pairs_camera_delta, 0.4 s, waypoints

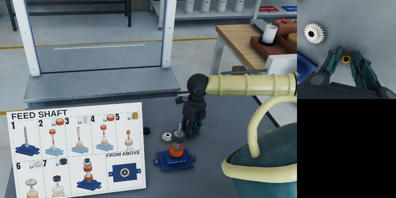R 176 131 1196, -4 79 61, 78 -36 51, 38. Base. Camera 850, 4 -79 -61

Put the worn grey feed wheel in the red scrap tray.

position x=+0 y=-6 z=-5 grip=+28 | base forward=+0 left=+0 turn_left=+0.0
